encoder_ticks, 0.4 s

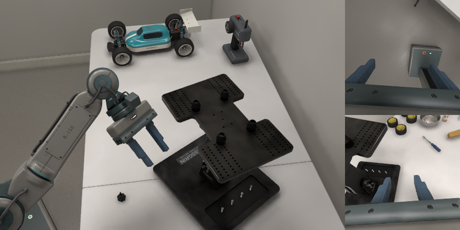R joints 19 37 106 -8 -109 -115, 550 -584 1023, 19 -70 -69, -97 -25 -2, 46. L joints -15 145 121 134 -51 22, 450 378 1186, 0 0 -100, 0 -100 0, 110. Torso joints 791. Camera 300 -1018 1691, 39 56 -73, 81 -58 -1
2270,2470,3258,1961,810,736,46,1879,3698,3427,3578,1467,2304,110,791

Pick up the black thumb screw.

2189,2301,3240,1719,820,817,46,1880,3697,3427,3578,1467,2304,110,791
